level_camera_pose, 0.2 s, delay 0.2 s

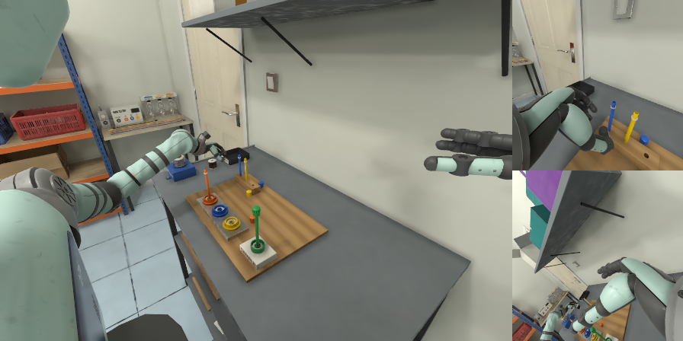R 186 96 211, -74 5 67, 67 6 74, 81, tips 13 -10 103, 18 89 104, 3 90 105. L -135 393 848, 73 68 2, 4 -1 -100, 19, tips 14 -18 91, 14 -61 92, 6 -36 62. Base. Camera 548, -2 48 88, 100 3 0
R546524303426505567567506574081t500500500i500500500m500500500 L466598462573568502504499400019t500500500i500500500m500500500 B500500500

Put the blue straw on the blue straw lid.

L470601474572569494491500400019t500499500i500500501
